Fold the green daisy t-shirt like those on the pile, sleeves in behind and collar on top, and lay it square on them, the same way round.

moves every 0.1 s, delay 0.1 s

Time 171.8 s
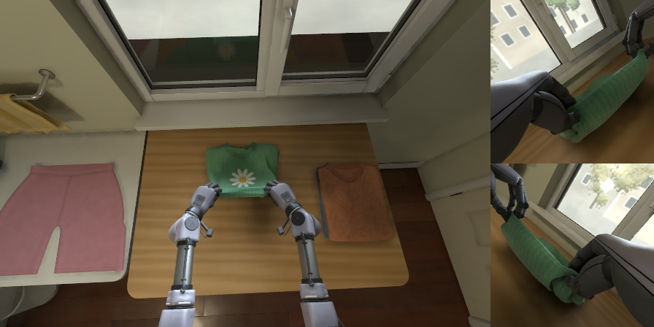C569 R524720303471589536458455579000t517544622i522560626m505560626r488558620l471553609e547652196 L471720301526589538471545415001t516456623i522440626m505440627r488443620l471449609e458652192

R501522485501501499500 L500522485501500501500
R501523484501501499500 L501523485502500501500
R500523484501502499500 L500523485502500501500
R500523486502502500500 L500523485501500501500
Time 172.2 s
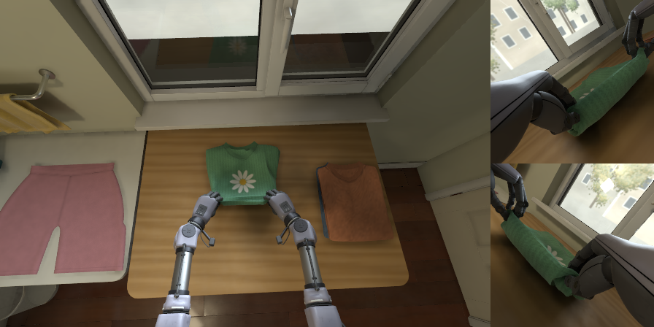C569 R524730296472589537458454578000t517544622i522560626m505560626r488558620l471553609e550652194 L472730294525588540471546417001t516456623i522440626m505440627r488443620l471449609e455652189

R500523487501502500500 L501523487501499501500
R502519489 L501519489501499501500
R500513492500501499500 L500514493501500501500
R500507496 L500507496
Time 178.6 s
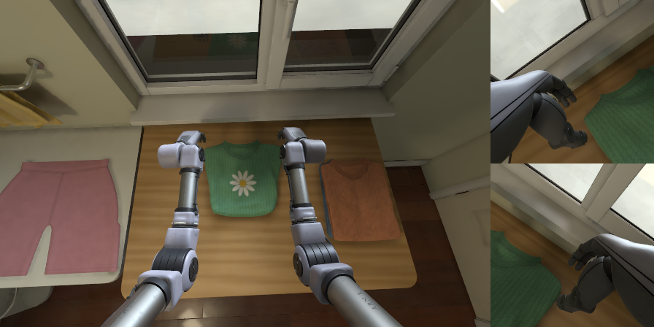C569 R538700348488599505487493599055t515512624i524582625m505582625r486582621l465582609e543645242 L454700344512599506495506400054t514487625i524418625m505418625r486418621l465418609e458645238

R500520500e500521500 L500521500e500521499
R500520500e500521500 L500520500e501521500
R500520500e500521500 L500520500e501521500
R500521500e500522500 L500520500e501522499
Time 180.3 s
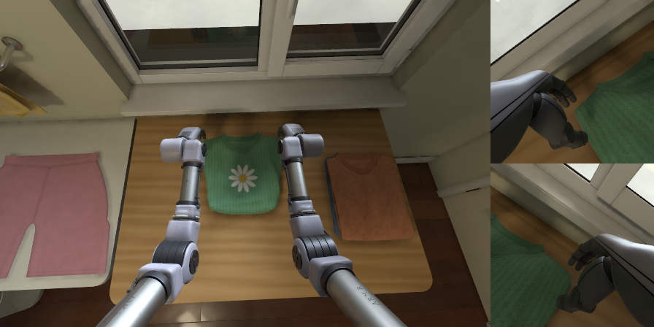C569 R538700352489599502491497600056t515512624i524582625m505582625r486583621l464583609e543643247 L455700349511599503499503400055t515488625i524418625m505418625r486418621l464418609e458643244

R499510511498503498500 L501510511498497502500
R500511509498502498500 L501511509498498501500
R499513508 L501513508498498501500
R499514507499501499500 L500513507
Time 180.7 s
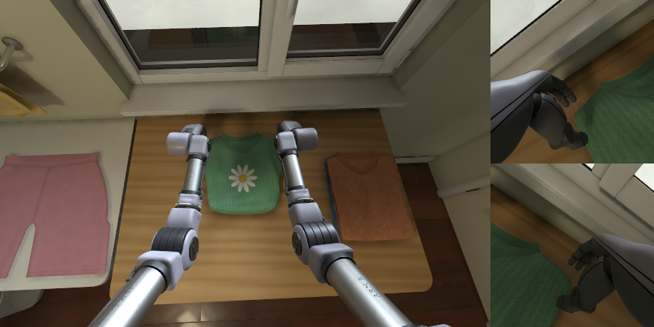C569 R538704358492600499495500600057t515511624i524582625m505583625r486583621l464583609e542639255 L455704354509600500503499400057t515489625i524417625m505417625r486417621l464417609e458639251

R500513504499501499500 L501512504500499501500
R500510502 L501510502
R500505501 L501505501500500501500
L500503500
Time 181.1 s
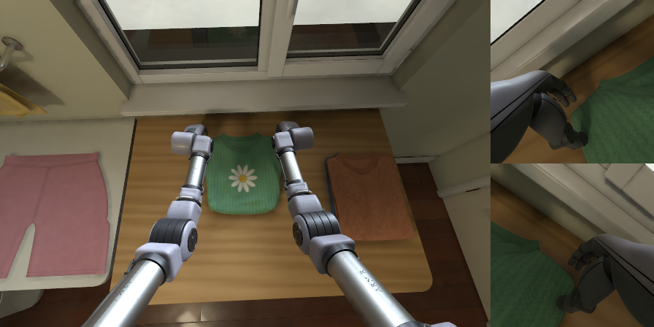C569 R538709360493600498496502600057t515511624i524582625m505583625r486583621l464583609e542636260 L455709356507600499505499400057t515489625i524417625m505417625r486417621l464417609e458636255

R500500500
hold
hold
R500502500 L500502500
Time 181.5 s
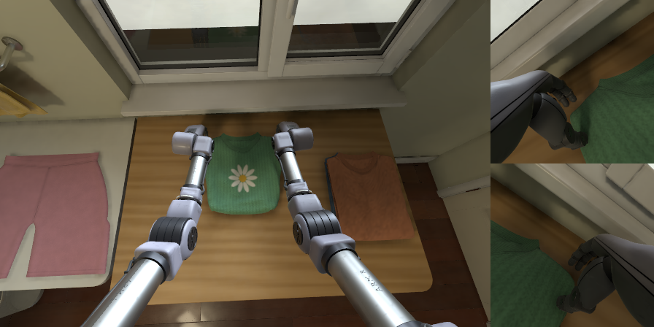C569 R538709360493600498496502600057t515511624i524582625m505583625r486583621l464583609e542636260 L455710356507600499504499400057t515489625i524417625m505417625r486417621l464417609e458636256

R500506500 L500506500
R500509500 L500509500
R500509500 L500509500
R500507500 L500507500
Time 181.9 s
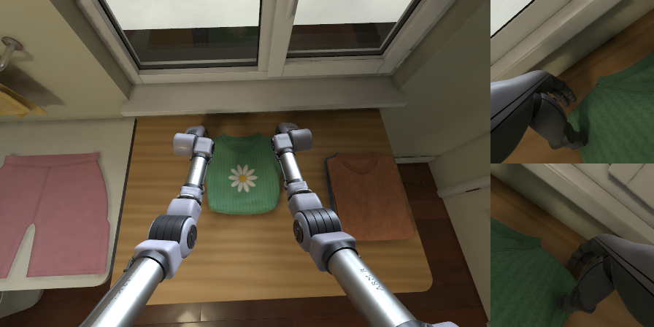C569 R538712360493600498496502600057t515511624i524582625m505583625r486583621l464583609e542635261 L455712356507600499504499400057t515489625i524417625m505417625r486417621l464417609e457635257

R500505500 L500505500
R500504500 L500504500
R500504499
hold
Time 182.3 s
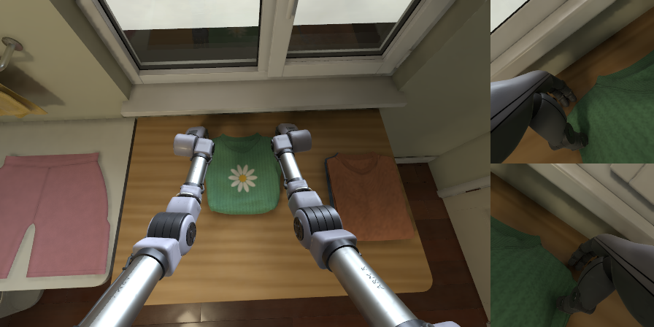C569 R538713360493600498496502600058t515510624i524582625m505583625r486583621l464583609e542634262 L455714356507600499504499400058t515491625i524417625m505417625r486417621l464417609e457634258

Rt500502500 Lt501498500
R500503497
Rt500503500 L500503498500500500500t501497499
hold
L501503498t500497500
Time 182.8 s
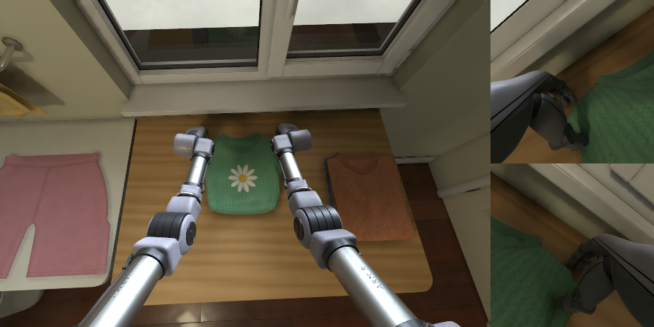C569 R538713360493600498496502600058t515510624i524582625m505583625r486583621l464583609e542634262 L455714356507600498504498400058t515491624i524417625m505417625r486417621l464417609e457634259

Rt500503500 Lt500497500
hold
Lt500496500
Rt500504500i500498500m500498500r500498500l500498500 Lt500497500r500502500l501502500
R500503497t500506500i500497500r500495500l501494500 L501503497t500493500i500503500m500502500r501506500l501506500
R500503496t501514499i499493500m500496499r501494500l501494500 L501503496t501485499i499507499m500504499
R500503496t502526496i499487499m500493499r500495500l501495500 L501503496t502474497i499513499m500507499
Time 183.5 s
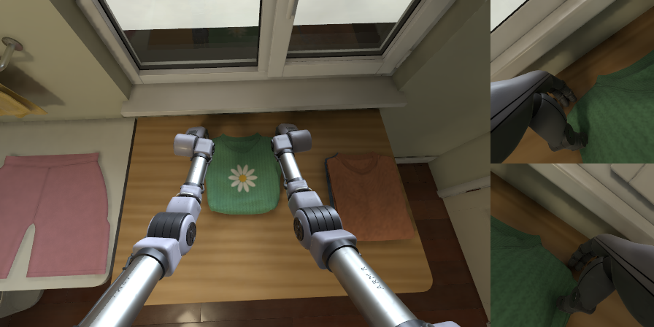C569 R538713360493600498496502600055t515511624i524580625m505581625r486580621l465580609e542634262 L455714356507600499505498400055t515489624i524419625m505418625r486421621l465421609e457634258

R500503496t502527495i499487498m500493499r500496500l501497500 L500503496t502473496i499513499m500508499r500503500l501503500
R500502497t502528493i499486497m500490499r500495500l501495500 L500502497t502473493i499514498m500509499r500505500l501504500
R500502497t500511498i499492499r501492500l502493500 L500502497t501483495i499511498m500510499r501508500l502507500
R500502497t499500501i500497500m500494500r501491500l502492500 L500501497t500495499i500506499r501509500l502508500
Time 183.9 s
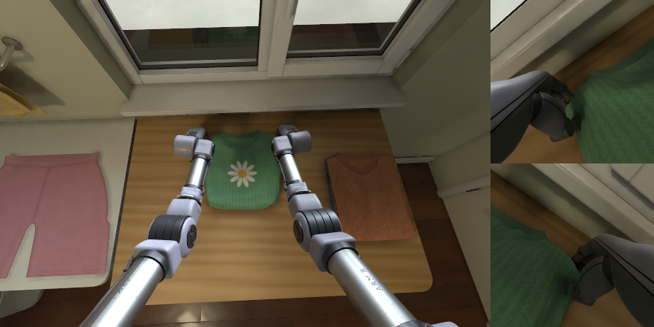C569 R538714359493600498496502600012t517541619i522564623m505572624r487574621l466574609e542635261 L455714355507600498504498400013t517460619i522434624m505428624r487426621l466425609e457635257

R500501497t499493503i500500501m500496500r501492500l502492500 L501501497t499502502i500502500m500504500
R500502497t499492503i500501501m500497501r501494500l501494500 L501502497t499509504i500498501m500500501r500502500l500502500
R500503497 L500503497t499514504i500496501r500499500
R500503496t499492503i500502501m500500501r500501500l500501500 L500503496t499516504i500495501m500499501r500498500l500498500
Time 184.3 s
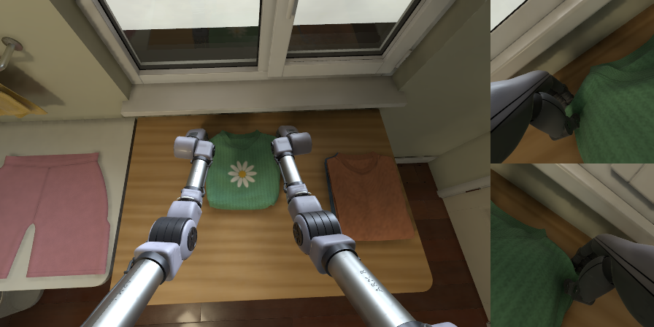C569 R538714358493600499496501600013t516538621i522564624m505567624r488564622l468565609e542636259 L455714354507600499504499400010t516460620i522436624m505433624r487433621l468432609e457636256

Rt499490503i500502501m500500501r500503500l499503500 Lt499511503i500499501m500500501r500501500l500501500
R500504494t499495502r500499500l500500499 L500504494t499505502i500499501m500499501r500503500l501503500
R500505494t500504499i500496499m500498499r500497500l501497500 L500505494t500494499i500505499m500502499r500504500l501504500
R500505493t501514495i499491497m500495498r500496500 L500505493t501482494i499511497m500505498r500503500l501503500
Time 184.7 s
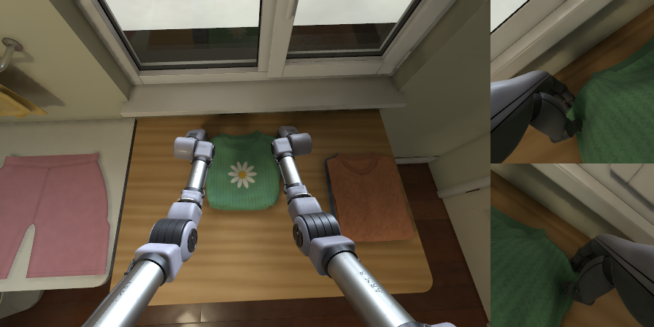C569 R538714358493600499496501600017t516534622i522566625m505567625r488566622l468566609e542637258 L455714354507600499504499400020t516467622i522433625m505432625r487433621l468432609e458637255

R500504493t502523490i499486495m500492497 L500504493t502473488i499517494m500509497r500502500
R500503495t503523490i499487496m500493498l500499500 L500503495r500502500l500502500
R500502497i499488496m500494499r500499500l500498500 L500502496t502482492i499512496m500506499r500502500l500502500
R500502497i499487496r500498500 Lm500506499r500502500l500502500
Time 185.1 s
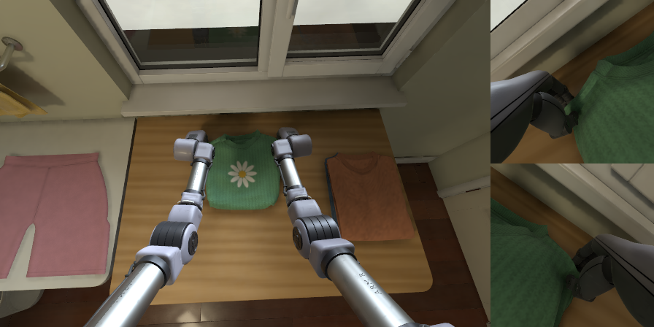C569 R538714356493600498496501600000t516547619i522561624m505561623r488562622l469563609e542638257 L455714352507600499504499400001t516454618i522440623m505436623r488437621l468436609e458638253

R500503496t503517492i499485495m500494499r500497500l501497500 L500503496i499513496m500507498r500502500l500502500
R500503495r500497500l501497500 L501504496t503483492i499514495m500508498r500503500l501503500
R500504495t503518491i499484494m500493498r500497500 L501504495i499515495m500509498
R500504494i499483494r500497500l500498500 L500504494t503482491r500502500
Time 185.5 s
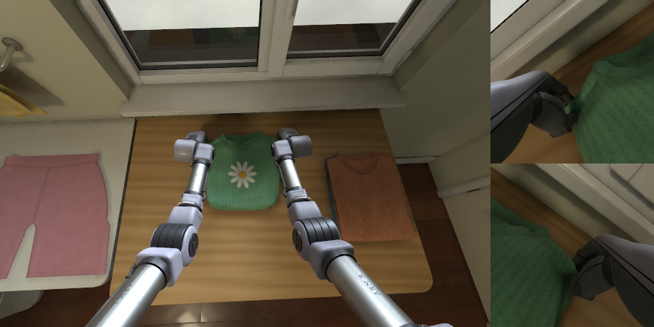C569 R538714356493600499496501600000t516547619i522561624m505560624r488559622l469560609e542638256 L455714352507600499504499400001t516453619i522439624m505436624r488439621l469438609e458638252

Rt503519491m500493498l500498500 L500504494l500501500
Lt503481490i499516494m500509497r500502500l500501500
Rt503519490i499482493m500492497r500499500 Ll500501500
R500505496t503519489i498481493r500499500l500499500 Li499517494m500509497l500501500
Rl500499500
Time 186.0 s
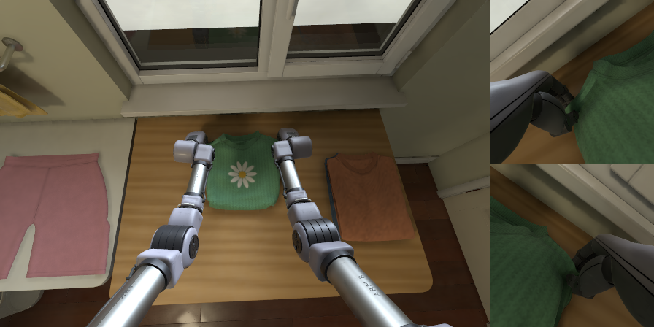C569 R538714355493600499496501600000t516548620i522561625m505560624r488556622l470557609e542639255 L455714351507600500504499400000t516453620i522439625m505437625r488442621l469441609e458639251

Rr500499500 Ll500501500
Rt503520489m500492497 Lt503480490m500510497
Rr500499500
Lr500501500
Ri498481493l500499500 Li499518493l500501500
Rm500491497
R500503496 L501504496
R500500495r500499500 L500500495
R500495495t503521489i498480492 L500495495
R500488496l500499500 L500489496t503479489m500510496
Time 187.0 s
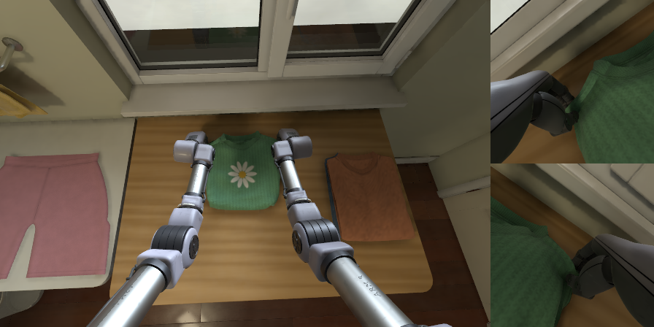C569 R538714355493600499496501600000t516548620i522561625m505558625r489555622l470556609e542639255 L456714351507600499504499400000t516453620i522439625m505437625r488443621l470442609e458639251

R500483498r500499500 L501483498
R500482498m500491496 L500482498m500510496r500501500
R500483497 L500483497l500501500
R500483497 L500482497501501499500
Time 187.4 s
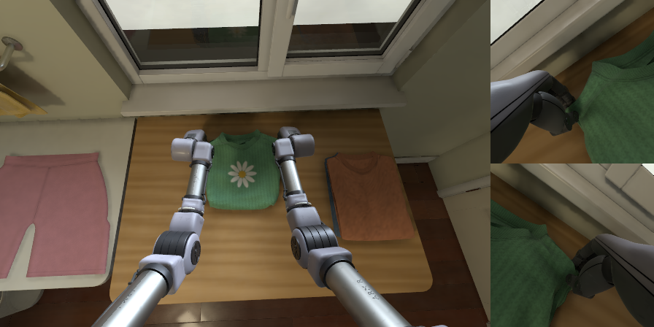C569 R538708353493600498496501600000t516548620i522561626m505559625r489554622l470555609e541641251 L456708349507600499505498400000t516453620i522440625m505438625r488444621l470443609e459641248

R500482497501500500500 L501482496i499517493
R501482495 L500483495501501499500
R501484493501499501500 L500483494501501499500
R501484494502498502500 L500484494502502498500
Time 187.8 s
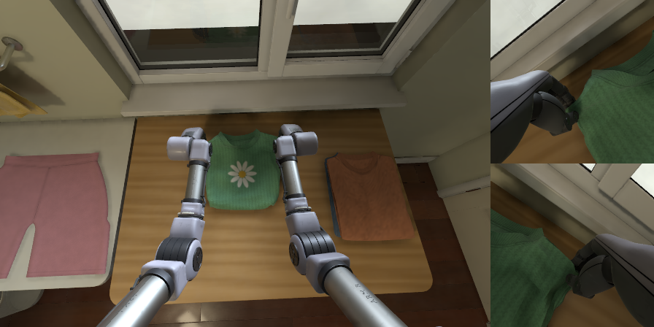C569 R538700351493600499496500600000t516548620i522561626m505558625r489554622l470555609e540643248 L456700348508600500503500400000t516453620i522440625m505438625r488444621l470443609e460643244

R500485494502498502500 L500485494502502498500
R501487495502498502500 L499488494
R500492496 L500492496501501499500
hold
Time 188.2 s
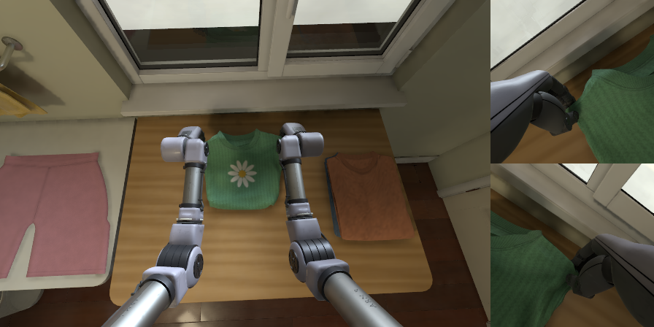C569 R538694349490599502493497600000t516548620i522561626m505558625r489554622l470555609e540645244 L456694345510599502501502400000t516453620i522440625m505438625r488444621l470443609e461645240

R500499500
hold
hold
L500500500
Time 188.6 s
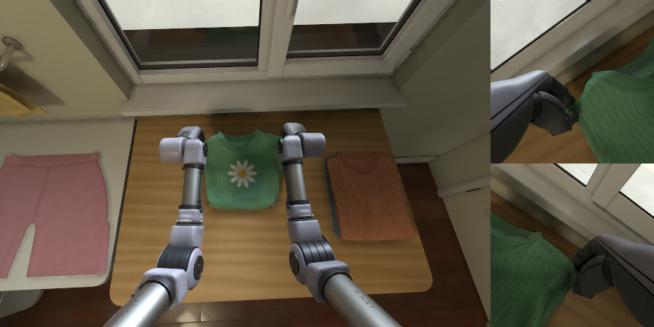C569 R538693349490599502493497600000t516548620i522561626m505558625r489554622l470555609e541645243 L456693345511599503501503400000t516453620i522440625m505438625r488444621l470443609e461645240

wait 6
R500499500 L500499500
R500495498501499501500 L500495498501501500500
R500490495501498502500 L500490495501502499500
R501484491502497503500 L500484491502503497500
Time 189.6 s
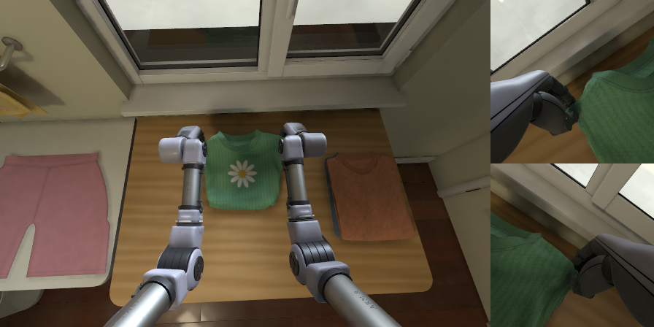C569 R538692348489599503492496600000t516548620i522561626m505558625r489554622l470555609e541645243 L456692344511599504500504400000t516453620i522440625m505438625r488444621l470443609e461645239

R501479488502497503500 L499479488503503497500
R501477486503496504500 L500477486503503497500
R501477486503496504500 L501478486503504497500
R502479486503496503500t503521488 L500478486503504497500
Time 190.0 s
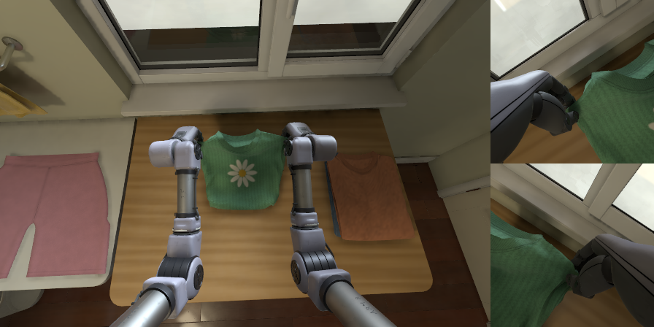C569 R538684344485599505488493599000t516548620i522561626m505558625r489554622l470555609e542647238 L456684340515599507496507400000t516453620i522440625m505438625r488444621l470443609e461647234

R501479486502496503500 L499478486503504497500
R501480485502497503500 L500480484502504497500
R502480484502497503500 L501480484502504497500
R502480483502496503500 L501481483503503497500
